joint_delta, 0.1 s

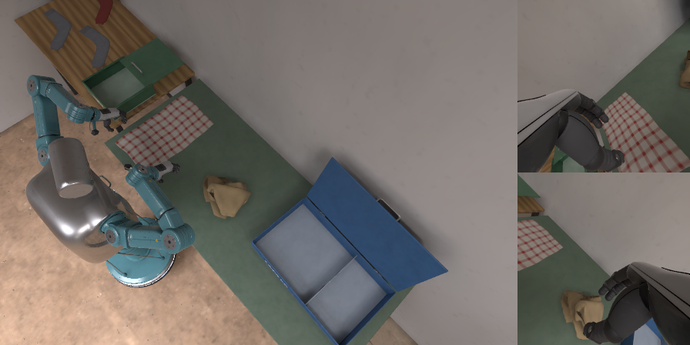R joints -37 127 88 137 98 -90 84, 347 -176 432, 0 0 -100, 100 -1 0, 50, tips 15 15 124, 21 79 126, 4 80 125. L joints 133 53 -81 136 96 -96 83, 348 179 432, 0 0 -100, -100 0 0, 50, tips 15 -14 124, 21 -79 125, 4 -80 125. Torso joints 340. Base. Camera 154 -833 1827, 32 25 -91, 70 -72 4

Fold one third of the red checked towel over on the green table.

R500499500500500500499501t500500500i500500500m500501500 L500499500500500500501500t500501500i500500500m500499500 B502558495
